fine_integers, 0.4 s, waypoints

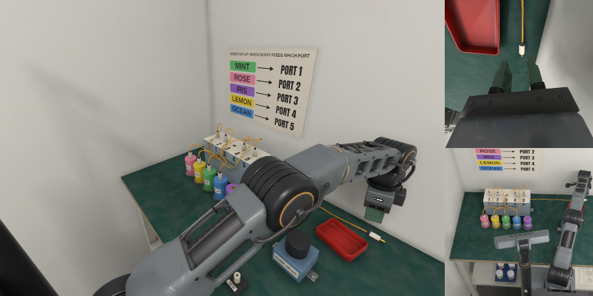R 672 -152 103, 11 -8 -99, 98 19 10, 32. Base. Camera 94 -205 530, 55 69 -47, 78 -63 -2
67166,-15246,10342,19110,23138,135,3154,0,0,0

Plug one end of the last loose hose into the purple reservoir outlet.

68125,-16571,8241,20962,21747,1813,3154,0,2,0
